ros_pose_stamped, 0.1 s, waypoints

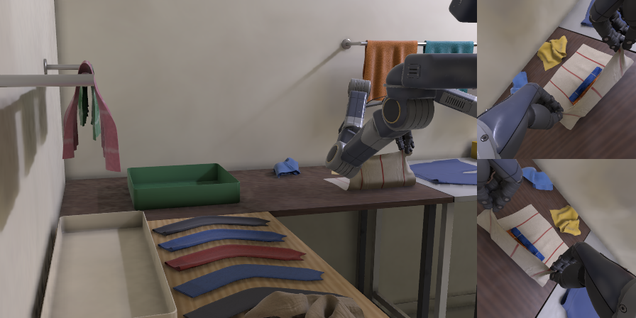R 562 -97 134, -22 -5 -97, 95 22 -23, 0, tips 14 41 125, 22 51 126, 4 48 125, -13 47 121, -27 49 109. L 561 101 134, -23 6 -97, -95 21 23, 0, tips 15 -45 124, 21 -54 127, 4 -46 125, -13 -47 122, -27 -49 109. Base. Camera -1116 980 468, 95 -25 -19, -26 -97 0
right_pose: {position: {x: 0.5618, y: -0.0969, z: 0.1344}, orientation: {x: -0.619, y: -0.777, z: 0.090, w: 0.070}}
right_gripper: {position: 0.0000}
right_thumb: {thumb_x: 0.0144, thumb_y: 0.0406, thumb_z: 0.1252}
right_index: {index_x: 0.0222, index_y: 0.0514, index_z: 0.1260}
right_middle: {middle_x: 0.0045, middle_y: 0.0476, middle_z: 0.1255}
right_ring: {ring_x: -0.0127, ring_y: 0.0472, ring_z: 0.1214}
right_little: {little_x: -0.0271, little_y: 0.0489, little_z: 0.1087}
left_pose: {position: {x: 0.5605, y: 0.1009, z: 0.1336}, orientation: {x: 0.620, y: -0.776, z: -0.093, w: 0.071}}
left_gripper: {position: 0.0000}
left_thumb: {thumb_x: 0.0151, thumb_y: -0.0446, thumb_z: 0.1236}
left_index: {index_x: 0.0215, index_y: -0.0537, index_z: 0.1266}
left_middle: {middle_x: 0.0041, middle_y: -0.0458, middle_z: 0.1248}
left_ring: {ring_x: -0.0129, ring_y: -0.0472, ring_z: 0.1219}
left_little: {little_x: -0.0272, little_y: -0.0487, little_z: 0.1091}
base: {forward: 0.0000, left: 0.0000, turn_left: 0.000}

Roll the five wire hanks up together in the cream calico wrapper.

right_pose: {position: {x: 0.5657, y: -0.0965, z: 0.1343}, orientation: {x: -0.619, y: -0.778, z: 0.088, w: 0.067}}
right_thumb: {thumb_x: 0.0163, thumb_y: 0.0572, thumb_z: 0.1192}
right_index: {index_x: 0.0204, index_y: 0.0417, index_z: 0.1224}
right_middle: {middle_x: 0.0043, middle_y: 0.0432, middle_z: 0.1232}
right_ring: {ring_x: -0.0127, ring_y: 0.0476, ring_z: 0.1216}
right_little: {little_x: -0.0270, little_y: 0.0489, little_z: 0.1087}
left_pose: {position: {x: 0.5640, y: 0.0993, z: 0.1348}, orientation: {x: 0.620, y: -0.776, z: -0.094, w: 0.071}}
left_thumb: {thumb_x: 0.0166, thumb_y: -0.0567, thumb_z: 0.1192}
left_index: {index_x: 0.0207, index_y: -0.0415, index_z: 0.1220}
left_middle: {middle_x: 0.0045, middle_y: -0.0437, middle_z: 0.1238}
left_ring: {ring_x: -0.0129, ring_y: -0.0476, ring_z: 0.1219}
left_little: {little_x: -0.0275, little_y: -0.0495, little_z: 0.1091}
base: {forward: -0.0004, left: -0.0003, turn_left: 0.000}
